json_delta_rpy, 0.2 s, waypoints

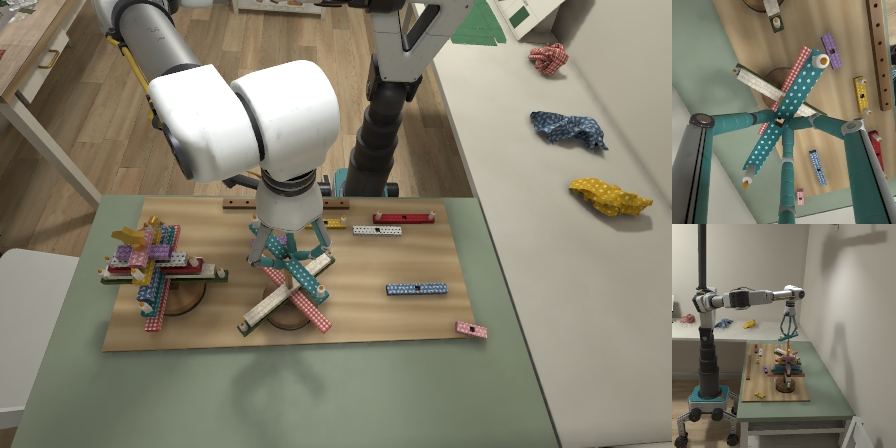R 588 -285 239, 2 -2 -100, -65 76 -2, 12, tips 0 -19 198, 4 8 196, -4 8 196. Base. Camera 823 -270 740, -51 11 -85, 6 99 9

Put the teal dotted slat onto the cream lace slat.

{"arm": {"position": {"x": 0.3, "y": -0.1, "z": -11.4}, "grip": 0.19, "thumb": {"thumb_x": 0.0, "thumb_y": 32.7, "thumb_z": -12.9}, "index": {"index_x": -27.9, "index_y": -22.2, "index_z": -17.9}, "middle": {"middle_x": 28.7, "middle_y": -22.2, "middle_z": -17.9}}}
